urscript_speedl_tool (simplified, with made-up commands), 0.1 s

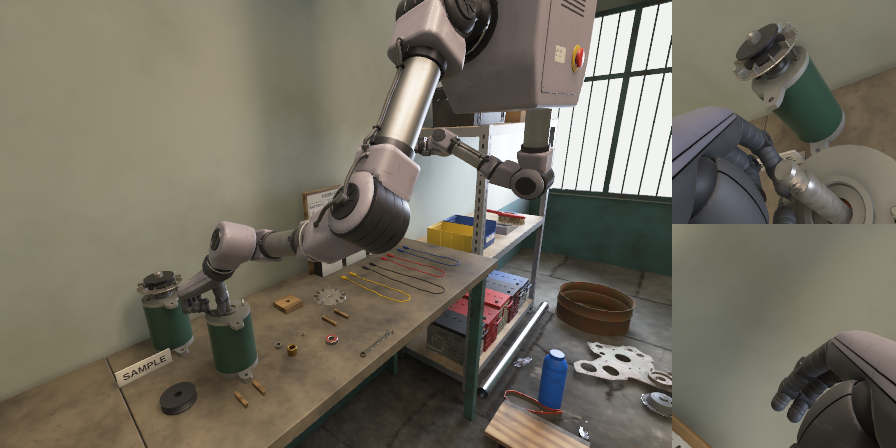R 181 128 1268, -67 65 35, -57 -76 30, 36, tips 15 22 124, 23 73 126, 5 73 125, -11 40 66, -27 38 59. L -313 402 657, 0 100 0, 95 0 -33, 0, tips 15 -35 108, 22 -58 110, 5 -44 74, -11 -40 66, -27 -38 59. Base. Camera 556, -2 29 96, 100 6 0

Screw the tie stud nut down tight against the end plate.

right: speedl(in_tool([0.000, 0.000, 0.000, 0.00, 0.00, 0.00]), a=5)
right: rq_move(159)
right: set_thumb([0.000, 0.000, 0.000])
right: set_index([0.000, 0.000, 0.000])
right: set_middle([0.000, 0.000, 0.000])
right: set_ring([0.000, 0.000, 0.000])
right: set_little([0.000, 0.000, 0.000])
left: speedl(in_tool([-0.001, -0.004, 0.004, -0.01, 0.03, 0.04]), a=5)
left: rq_move(255)
left: set_thumb([-0.006, 0.019, 0.001])
left: set_index([-0.007, 0.033, 0.000])
left: set_middle([0.000, 0.000, 0.000])
left: set_ring([0.000, 0.000, 0.000])
left: set_little([0.000, 0.000, 0.000])
set_base([0.000, 0.000, 0.00])
